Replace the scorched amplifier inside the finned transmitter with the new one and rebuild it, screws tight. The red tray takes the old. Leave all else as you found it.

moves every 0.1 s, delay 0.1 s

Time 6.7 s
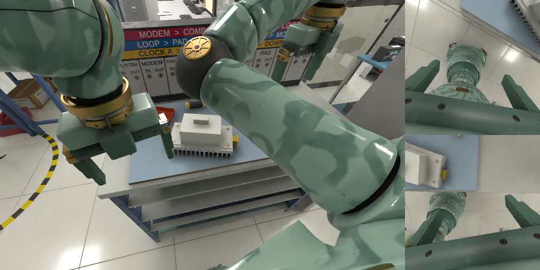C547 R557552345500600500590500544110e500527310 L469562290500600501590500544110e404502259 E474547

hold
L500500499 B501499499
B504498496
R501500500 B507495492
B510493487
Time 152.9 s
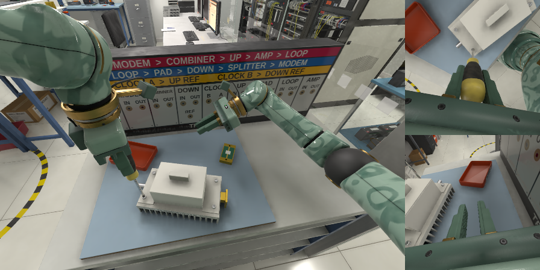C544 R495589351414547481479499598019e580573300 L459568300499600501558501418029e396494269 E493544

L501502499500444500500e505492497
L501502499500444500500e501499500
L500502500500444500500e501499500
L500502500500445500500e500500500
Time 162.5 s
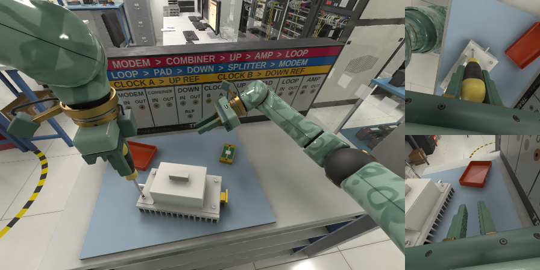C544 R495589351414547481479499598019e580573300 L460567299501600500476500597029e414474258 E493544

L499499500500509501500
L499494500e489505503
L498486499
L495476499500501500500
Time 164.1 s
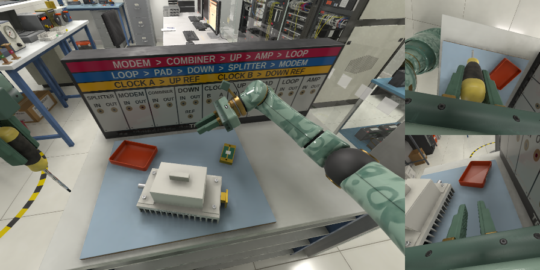C544 R495589351414547482479499598019e580573300 L417556298500600500484500599029e374499239 E493544

hold
B500501500
B500507500
B500518500
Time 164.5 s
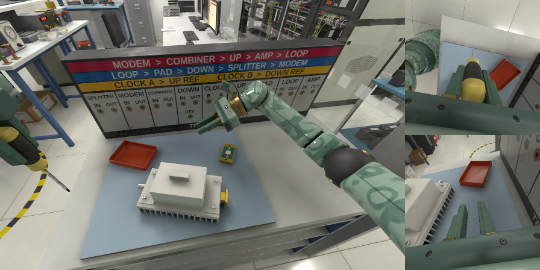C544 R495590351414547481479499598019e580573300 L417556298500600500484500599029e374499240 E493544

B499530500
B499539500
B499546500
B499548500
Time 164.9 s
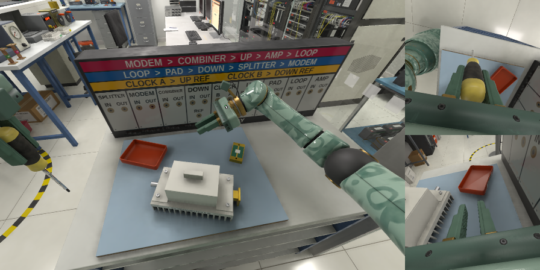C544 R495590351414547481479499598019e580573300 L417556298500600500484500599029e374499240 E493544

B499546500
B499540501
B499531501
B500520500
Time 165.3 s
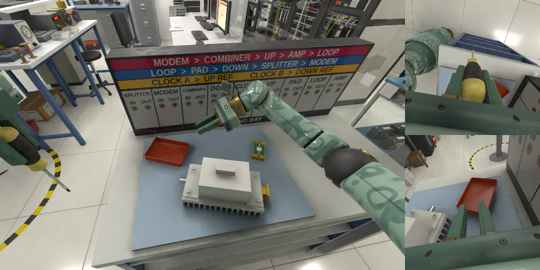C544 R495590351414547482479499598019e581573300 L417557298500600500484500599029e374499240 E493544

hold
hold
hold
hold
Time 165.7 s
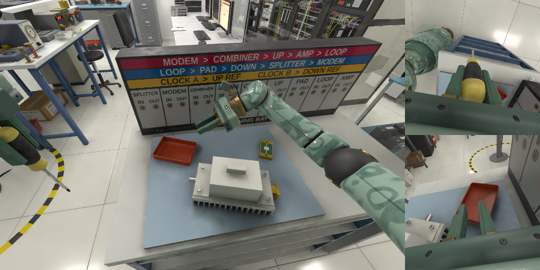C544 R495590351414547481479499598019e580573300 L417557298500600500484500599029e374499240 E493544

hold
hold
hold
hold
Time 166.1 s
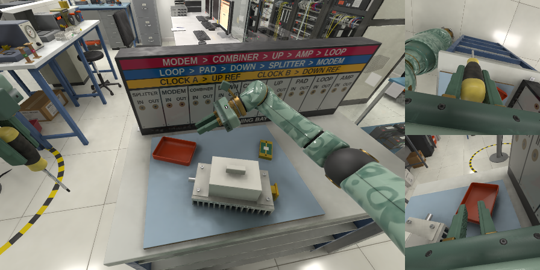C544 R495590351414547482479499598019e580573300 L417557298500600500484500599029e374499240 E493544

hold
R501499498500500499500
R510500493501501494500
R519500487502502488500
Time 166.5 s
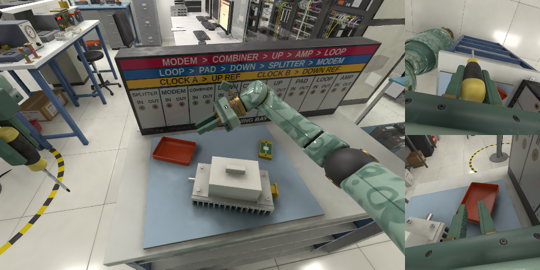C544 R495590351414547481479500598019e580573300 L417557298500600500484500599029e374499240 E493544

R525499483502502485500
R527499481502502483500
R528500481502502482500
R528500481502502482500
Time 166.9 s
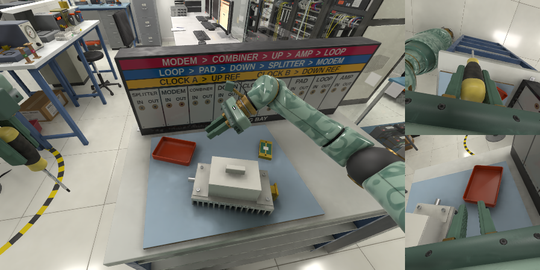C544 R503590345423562485482500598019e591569298 L417556298500600500484500599029e374499240 E493544

R529499480502502482500
R529498480502502483500
R529498481502502483500
R529498481501502482500
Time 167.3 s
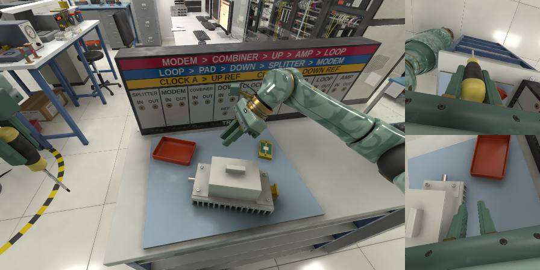C544 R515589337441580491486501599019e601562295 L417557298500600500484500599029e374499240 E493544

R529498481501503481500
R529498481502503482500
R530497480502502482500
R530498480502502482500
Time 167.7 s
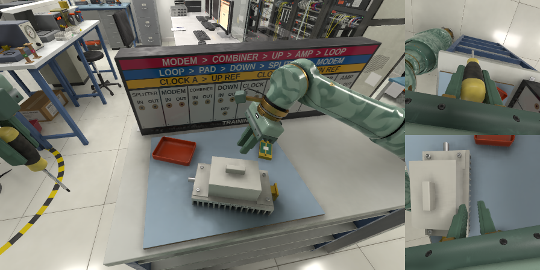C544 R529589328467594496492501600019e608553293 L417557298500600500484500599029e374499240 E493544

R529504481502502482500
R528512482501502483500
R522520486501502487500
R514524491500501491500
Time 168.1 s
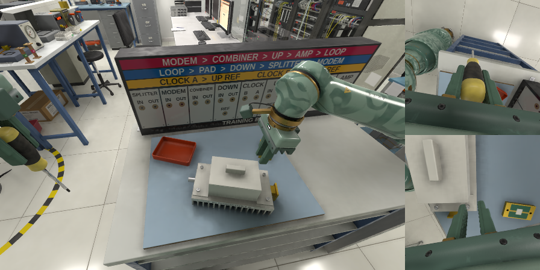C544 R540590321489599500495500600019e612547291 L417557298500600500484500599029e374499240 E493544

R506516495
R501505498500500499500
hold
hold
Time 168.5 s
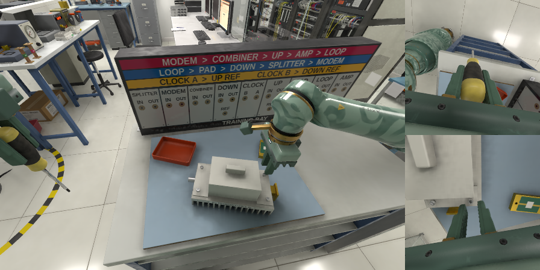C544 R545598317500600500496500600019e612549290 L417557298500600500484500599029e374499240 E493544

R499507498
R499515497
R499517497
R500513499
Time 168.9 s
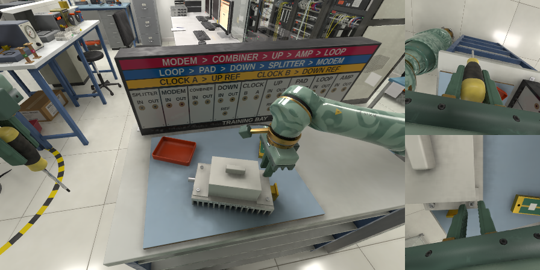C544 R545601317500600500496500600019e612551290 L417557298500600500484500599029e374499240 E493544

R500507500
R500502499
hold
hold
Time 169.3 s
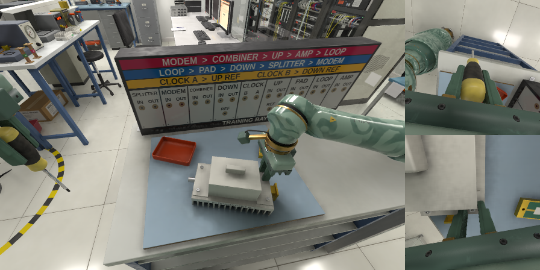C544 R545605317500600500496500600019e612553289 L417557298500600500484500599029e374499240 E493544

R500499500500500499480
hold
R500500499500500500500
R500500499
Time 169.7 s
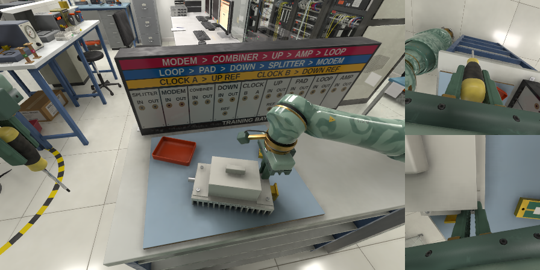C544 R545605317501600500496500600009e612552290 L417557298500600500484500599029e374499240 E493544

hold
hold
hold
R500497500
R500494500
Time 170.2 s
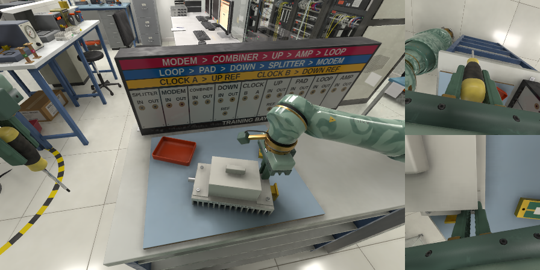C544 R545605317500600500496500600009e612552290 L417557298500600500484500599029e374499240 E493544

hold
hold
hold
hold
R500493499
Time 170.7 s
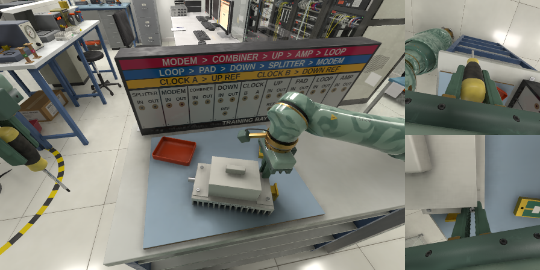C544 R545603317500600500496500600009e612552290 L417557298500600500484500599029e374499240 E493544

R500486501
R499483510
R498487521
R497500532
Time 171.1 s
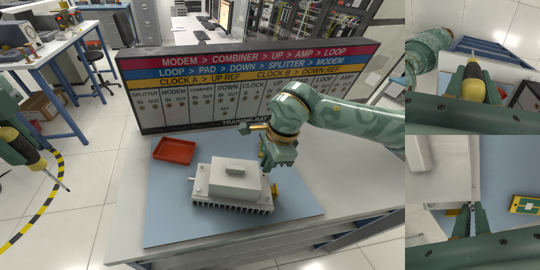C544 R545598320500600500496500600009e611550291 L417556298500600500484500599029e374499240 E493544

R496514540
R496523541
R497528536
R498529526
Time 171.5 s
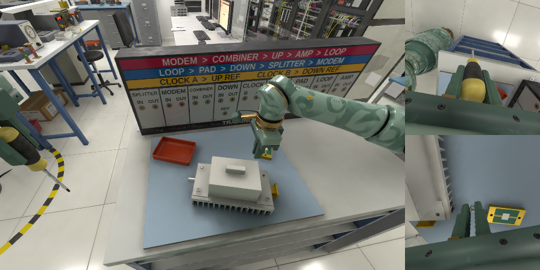C544 R543605336500600499496501600009e604551296 L417557298500600500484500599029e374499240 E493544

R499527516
R499519507
R500512501501501500500
R500505499
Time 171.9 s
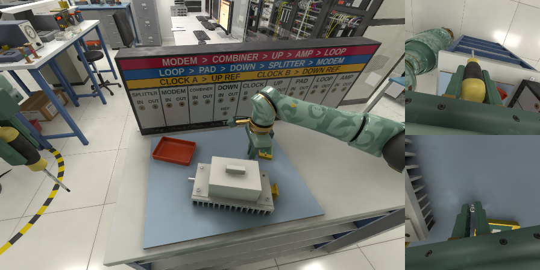C544 R543614342500600500496500600009e600556298 L417556298500600500484500599029e374499240 E493544

hold
hold
R500501499500500500511
hold
hold
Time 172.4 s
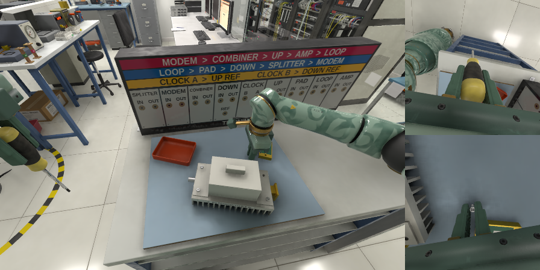C544 R543615342500600500497500600009e600557298 L417557298500600500484500599029e374499240 E493544

hold
R500498500
R500493500
R500486498
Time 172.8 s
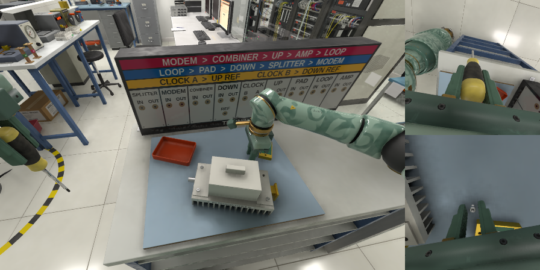C544 R543615342500600500497500600020e600557298 L417557298500600500484500599029e374499240 E493544

R500476493
R500468486500501500500
R500461478500503500500
R500459471500504500500
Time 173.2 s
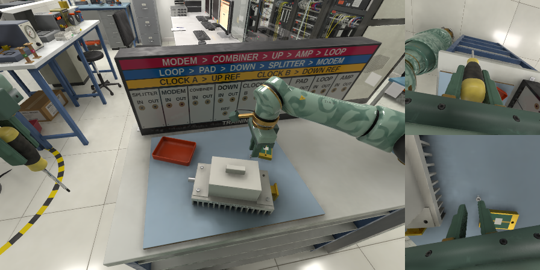C544 R543606339500600501498499600020e602552298 L417557298500600500484500599029e374499240 E493544

R501459466499504500500
R501464463499504500500
R500479456499505500500
R500496450499505500500
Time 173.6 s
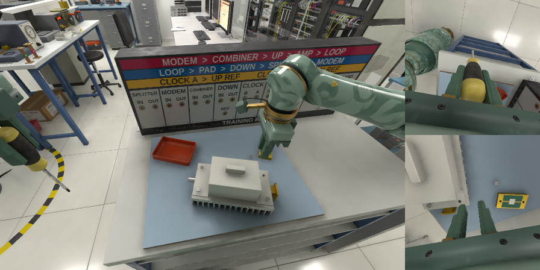C544 R543588323500600501505499600020e608545295 L417557298500600500484500599029e374499240 E493544

R500513451499505500500
R500524456499505500500
R500526464499504500500
R500521472499503500500
